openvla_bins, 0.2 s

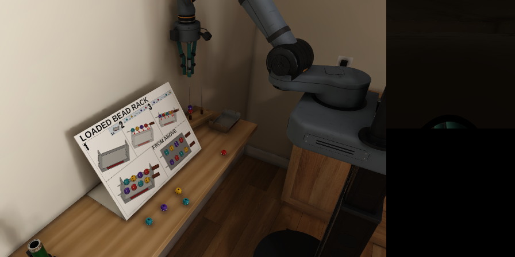R -18 -232 1148, 2 82 57, -18 -56 81, 19. Base. Camera 724, -2 -82 -57

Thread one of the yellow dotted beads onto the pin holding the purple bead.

128 136 134 128 128 128 27 128 128 128
